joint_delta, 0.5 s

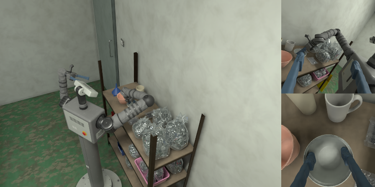R joints 119 35 -117 121 -125 81 66, 531 -129 1031, 44 -2 -90, -4 -100 0, 70. L joints 30 42 39 128 -80 110 -24, 294 266 1312, 15 -99 -7, -93 -16 32, 124. Camera -844 -1090 2480, 67 42 -62, 54 -84 1

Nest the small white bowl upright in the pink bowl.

R521381573350616507352506
